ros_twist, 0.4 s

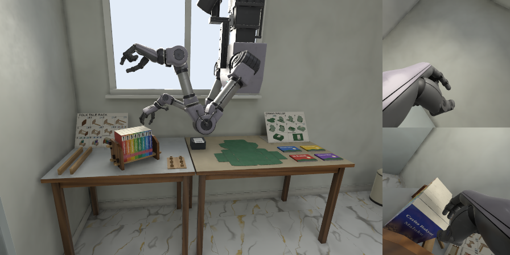R 585 -250 1047, 27 -11 -96, 82 54 17, 36, tips 15 21 125, 23 73 125, 5 72 125, -11 40 66, -27 37 60. L 578 316 1442, 78 11 -62, -63 11 -77, 12, tips 15 -27 124, 22 -65 126, 5 -43 74, -11 -40 66, -27 -38 59. Base. Camera 375 1206 1438, -8 -96 -28, -100 8 2

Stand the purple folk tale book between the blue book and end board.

right_twist: {linear: {x: 0.065, y: -0.261, z: -0.036}, angular: {x: -0.02, y: 0.11, z: -0.35}}
right_gripper: {position: 0.036}
right_thumb: {thumb_x: 0.000, thumb_y: 0.000, thumb_z: 0.000}
right_index: {index_x: 0.000, index_y: 0.000, index_z: 0.000}
right_middle: {middle_x: 0.000, middle_y: 0.000, middle_z: 0.000}
right_ring: {ring_x: 0.000, ring_y: 0.000, ring_z: 0.000}
right_little: {little_x: 0.000, little_y: 0.000, little_z: 0.000}
left_twist: {linear: {x: 0.000, y: 0.000, z: 0.000}, angular: {x: 0.00, y: 0.00, z: 0.00}}
left_gripper: {position: 0.013}
left_thumb: {thumb_x: 0.000, thumb_y: 0.000, thumb_z: 0.000}
left_index: {index_x: 0.000, index_y: 0.000, index_z: 0.000}
left_middle: {middle_x: 0.000, middle_y: 0.000, middle_z: 0.000}
left_ring: {ring_x: 0.000, ring_y: 0.000, ring_z: 0.000}
left_little: {little_x: 0.000, little_y: 0.000, little_z: 0.000}
cmd_vel: {linear: {x: 0.000, y: 0.000}, angular: {z: 0.000}}
